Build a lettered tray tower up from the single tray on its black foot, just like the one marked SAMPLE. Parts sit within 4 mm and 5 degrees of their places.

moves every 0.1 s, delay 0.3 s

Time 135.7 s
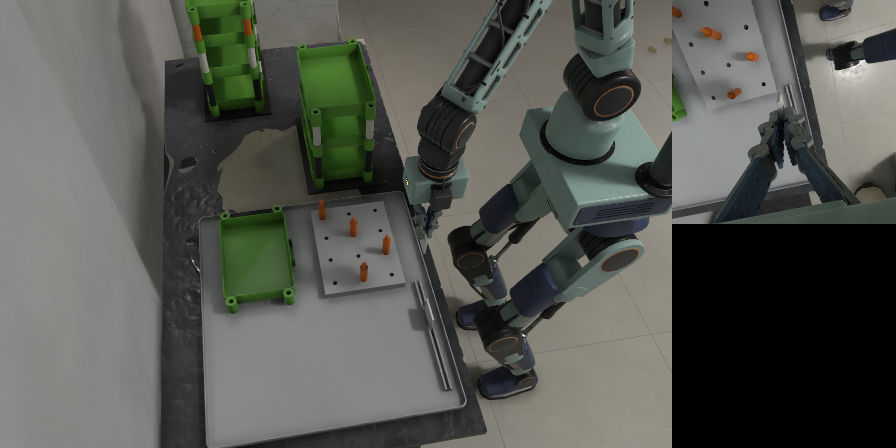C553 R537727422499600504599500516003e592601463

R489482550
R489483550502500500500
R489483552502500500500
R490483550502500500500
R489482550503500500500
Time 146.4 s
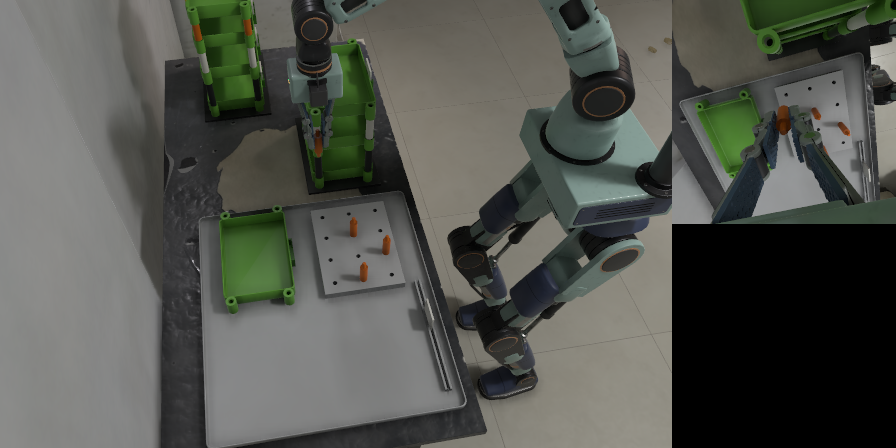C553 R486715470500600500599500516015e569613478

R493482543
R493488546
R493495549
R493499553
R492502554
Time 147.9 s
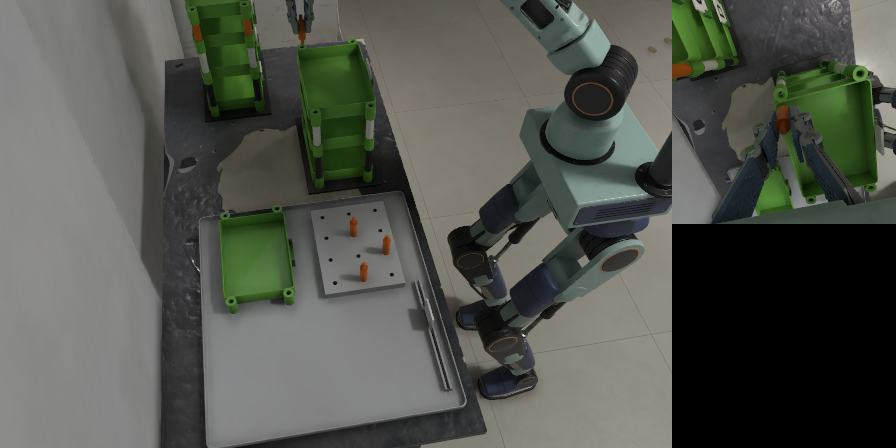C553 R476705544500600499599500516015e556636508

hold
R500500500
R499502500
R499505500
R499506500
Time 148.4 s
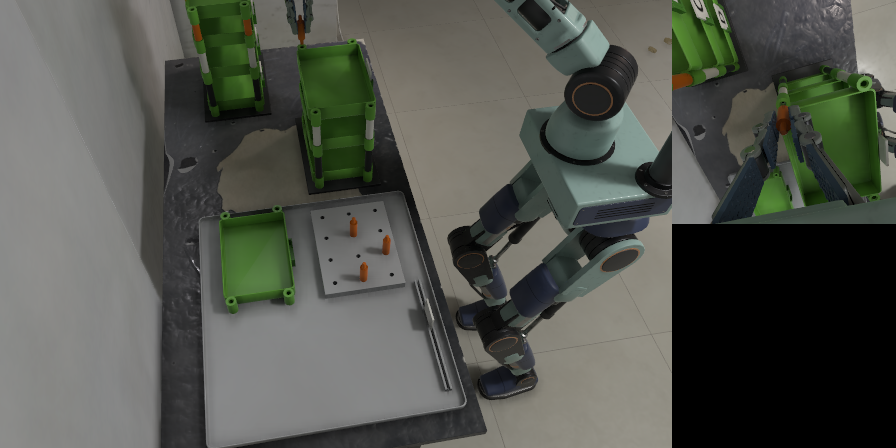C553 R476706545500600500599500516015e556637508

R500505500
R500505500
R500505500
R500506500
R500506500
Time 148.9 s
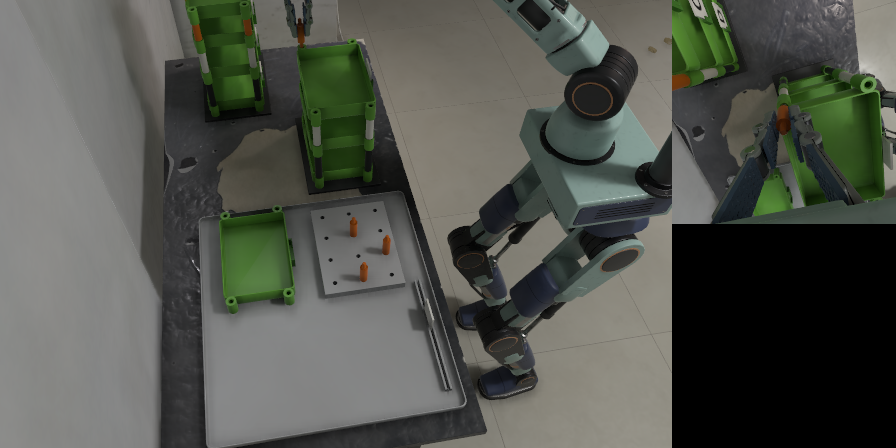C553 R476708545500600500599500516015e556637508

R500506500
R500505500
R500504499
R500504499
hold
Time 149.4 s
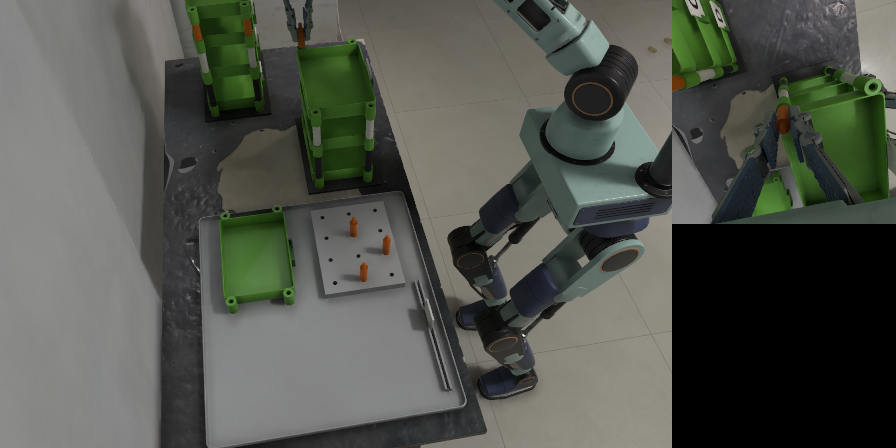C553 R476711545500600500599500516015e556637509

hold
hold
R500500500500500500500
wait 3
R499500500500500500522
hold
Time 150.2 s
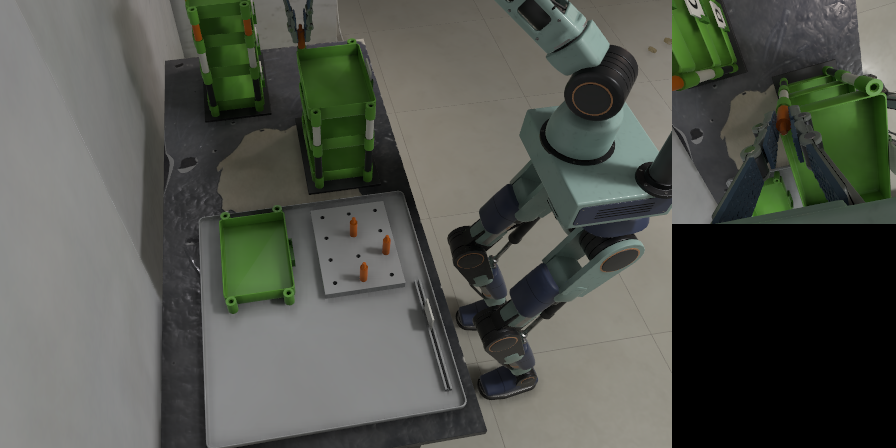C553 R476712545500600500599500516015e556637508

hold
hold
hold
hold
R500499500
R501492499
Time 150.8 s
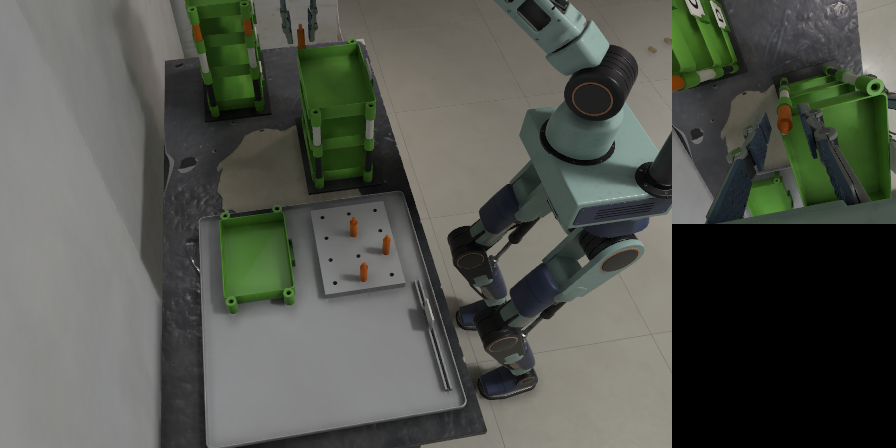C553 R475712545500600500599500516038e556637508

R501481498499500500500
R502471493
R504467488
R506471481
R508478475
R511488467
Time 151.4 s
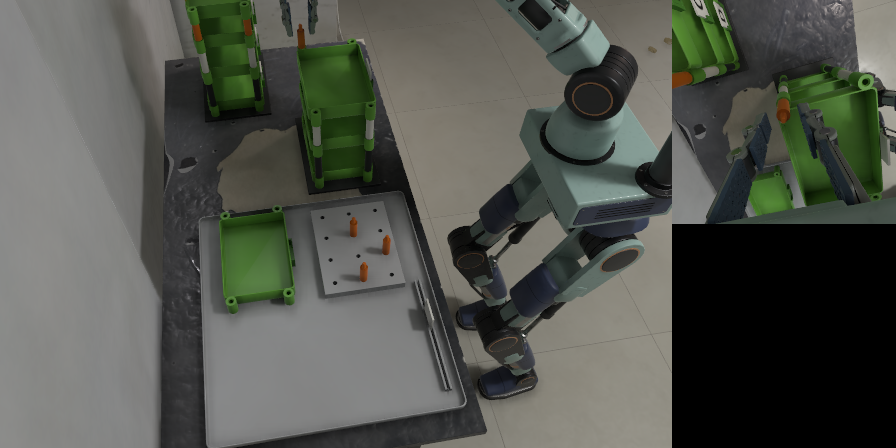C553 R476703543499600499599501516038e557634507

R512494459
R514502454
R515509452
R516515452
R515517453
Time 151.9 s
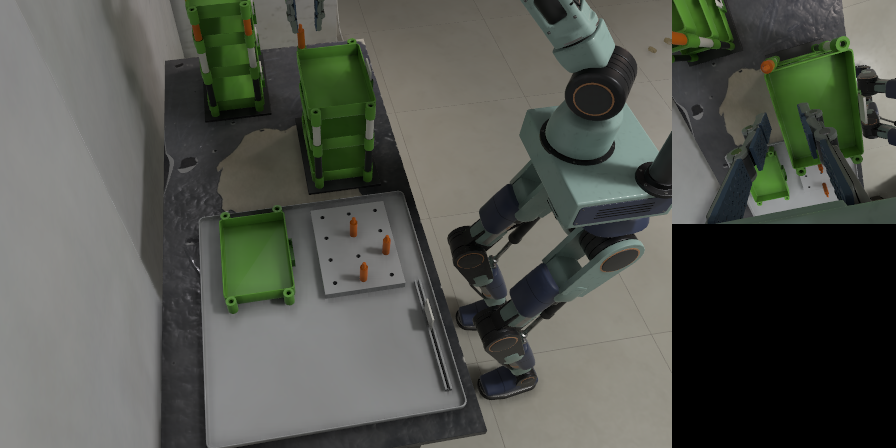C553 R481694526499600500599501516038e567620497

R515520453
R514522453
R514523455
R514524456500500500500
R513525456
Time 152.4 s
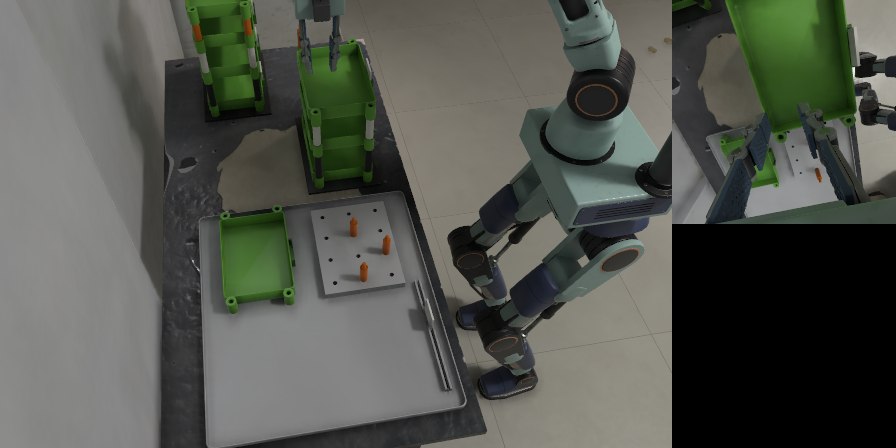C553 R490703500500600500599501515038e575611486

R513527455
R513529458
R513532459
R512533462
R512536462
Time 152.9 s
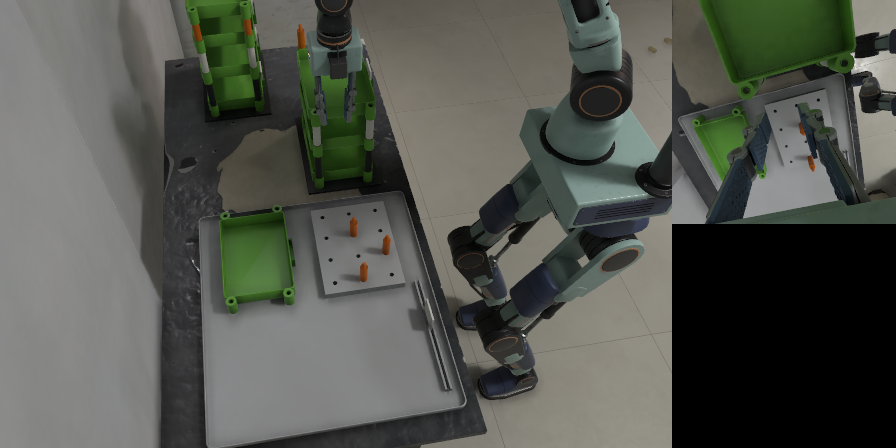C553 R497717475499600500599500515038e577609478

R510539465
R509542470
R507544477
R505542484
R503534491
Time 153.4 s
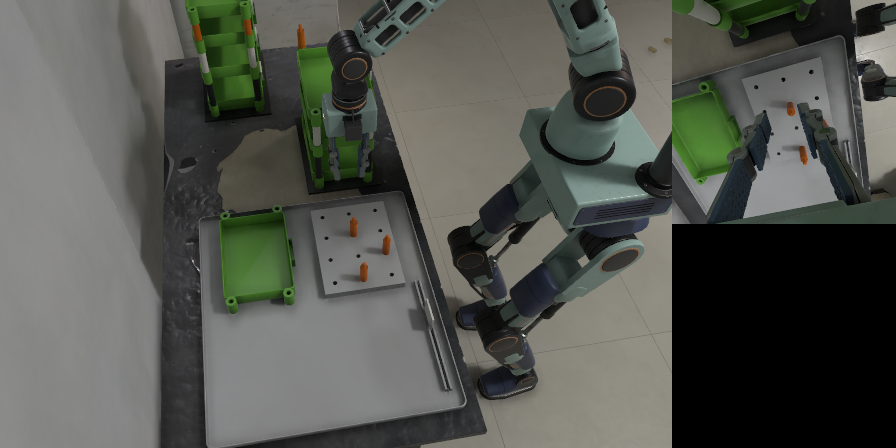C553 R504737455500600500599500515038e569613472

R501523496
R500511499
R500503500
hold
hold
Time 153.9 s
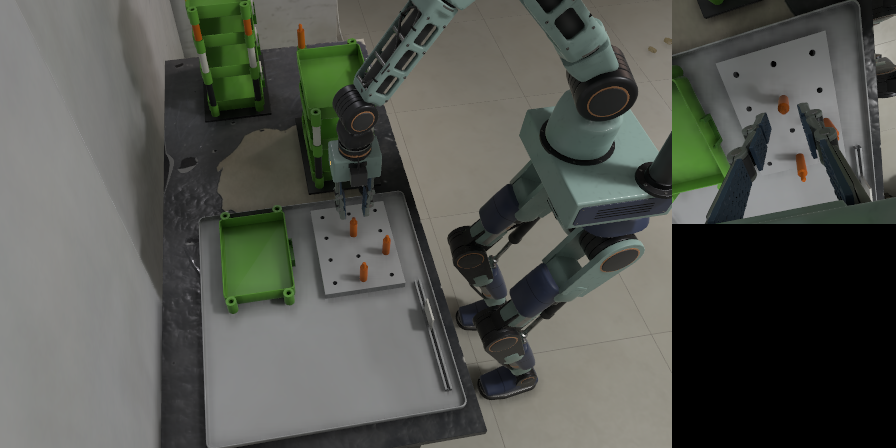C553 R506755449500600500599500515038e561619469

R499508501
R499517501
R499524500
R500524499
R500519500
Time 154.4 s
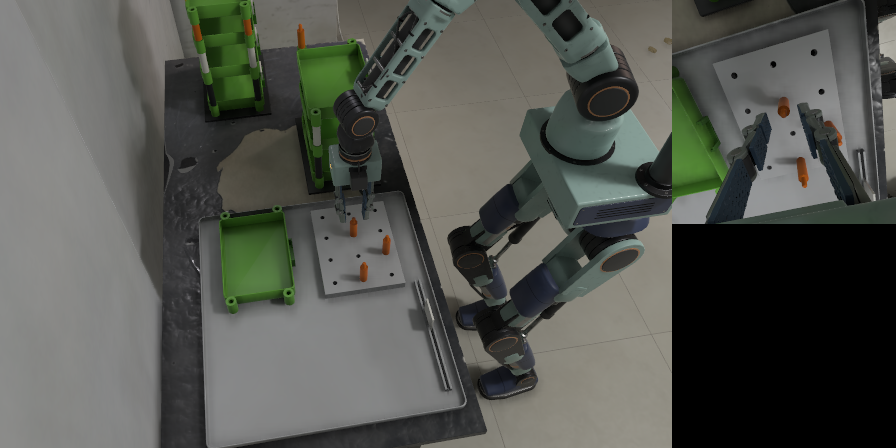C553 R506759449500600500599500515038e559621469

R500513500
R500507500
hold
hold
R500499500500499500462
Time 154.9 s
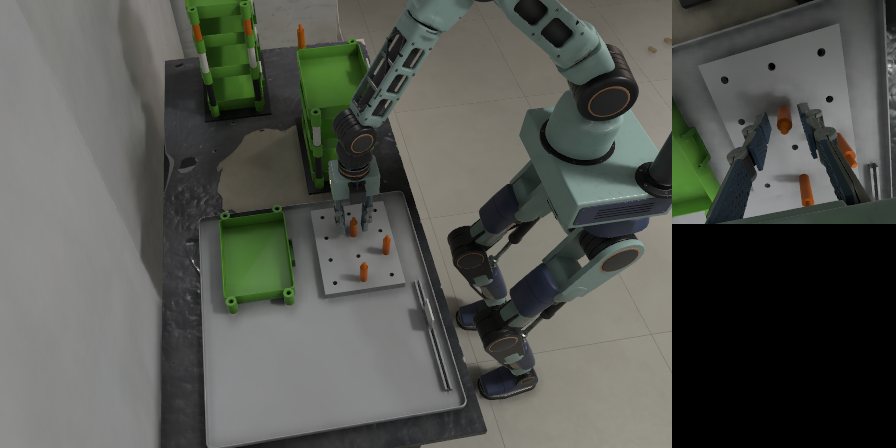C553 R505768449500600500599500515038e554626468

hold
hold
hold
hold
hold
R500499500
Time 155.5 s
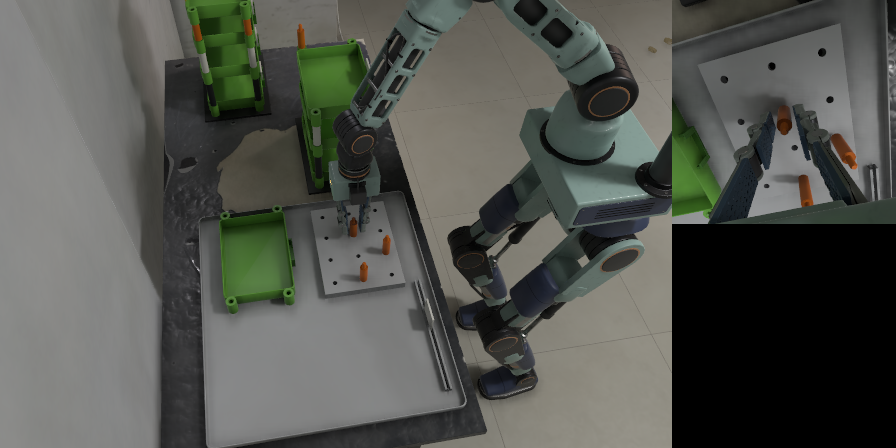C553 R506768449500600500599500516016e554626468

R500489500
R500476501
R500462501
R501452502
R501448506
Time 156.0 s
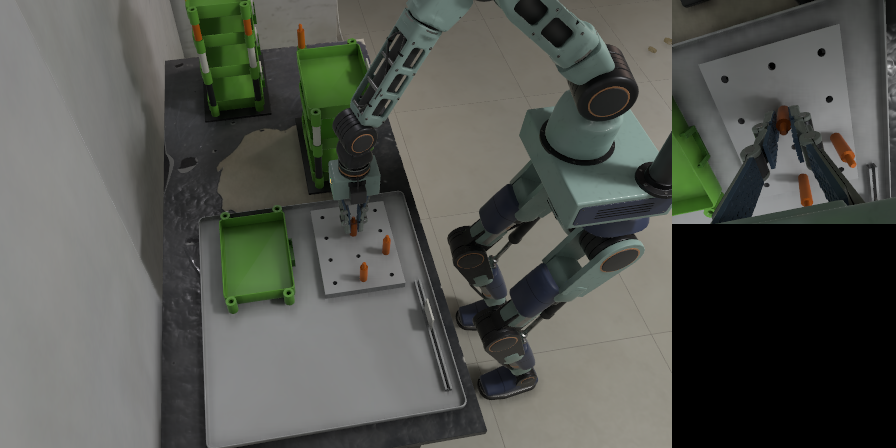C553 R505765449500600500599500516015e557623468

R500448509
R500447514
R500449518500501499500
R500453523
R500457527
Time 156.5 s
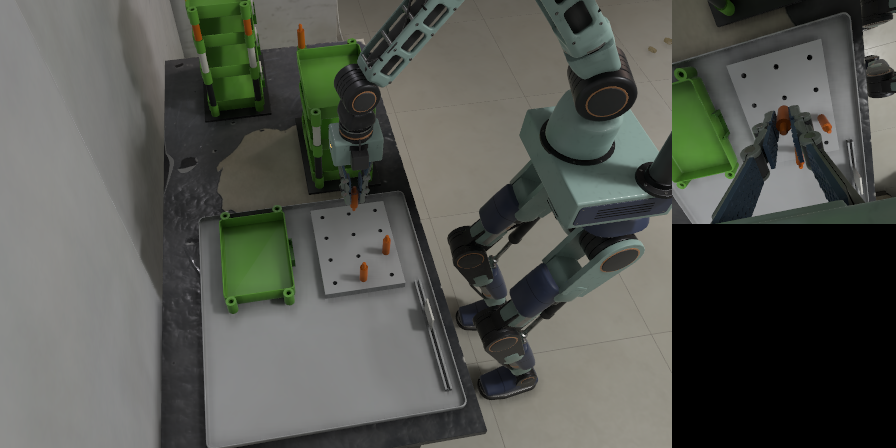C553 R506738452499600500599501516015e573611472

R500461533
R500464538
R500469542
R500475545
R500479549
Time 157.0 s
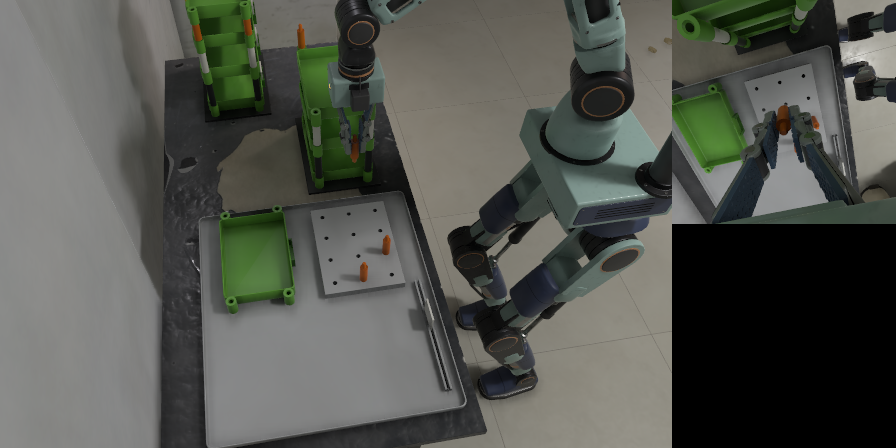C553 R506714467500600500599501516015e585604477

R500484551
R499488552
R500491553
R500493554
R500494553
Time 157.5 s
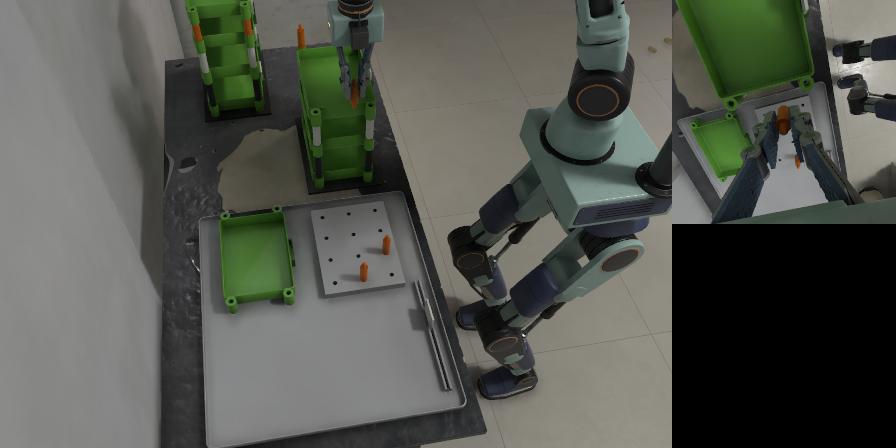C553 R506702493500600499599500516015e588604482

R500494554
R500496553
R500499553
R499502553
R500508550
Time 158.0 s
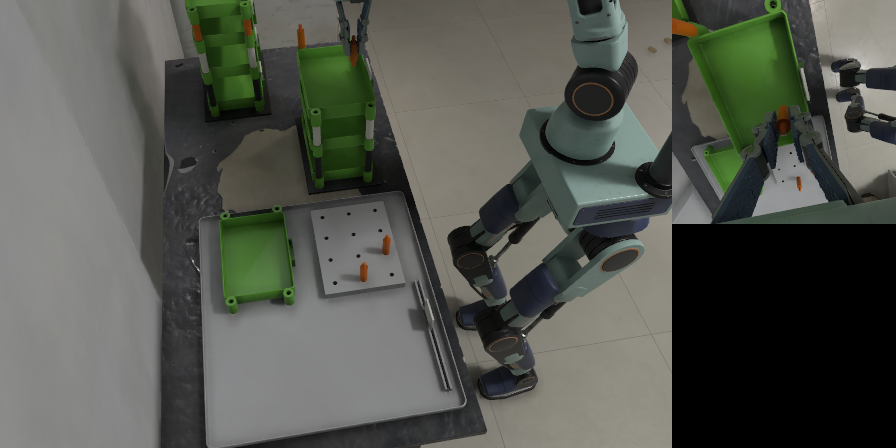C553 R505698522500600499599500516015e585607492

R500514543
R500517528
R500516514
R499509504501500500500
hold
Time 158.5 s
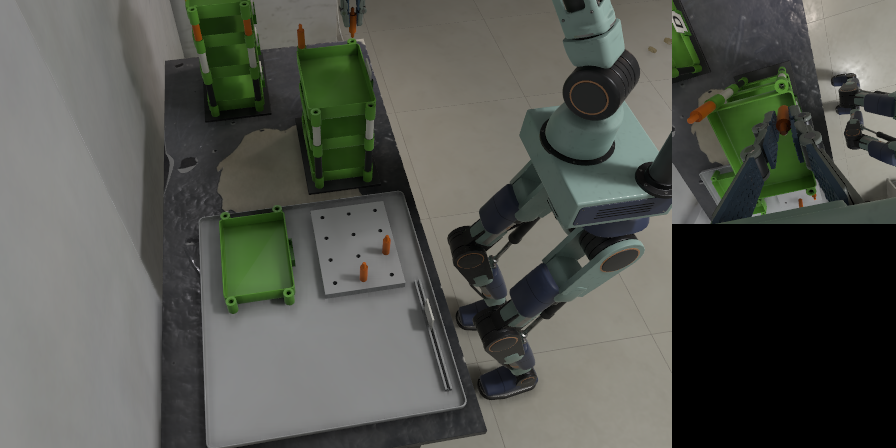C553 R505702548500600499599500516015e579614504

R500500499
hold
hold
R499502500
R499504501
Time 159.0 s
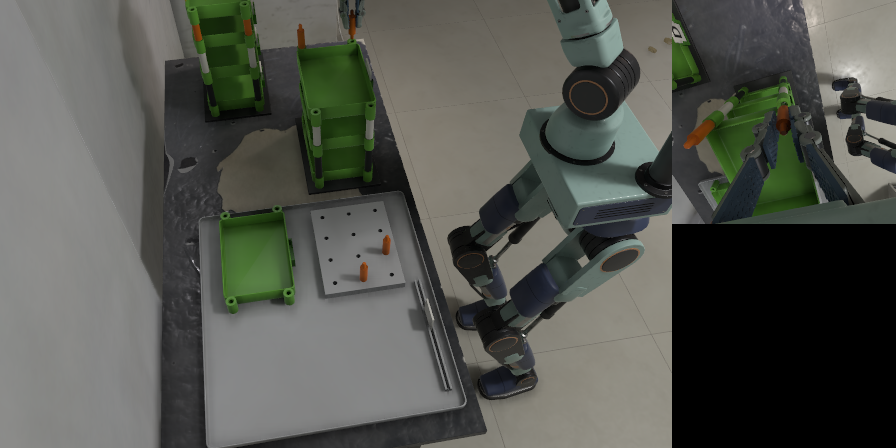C553 R505706550500600500599500516015e578615504

R499505501
R500505500
R500505500
R500505500
R500505500
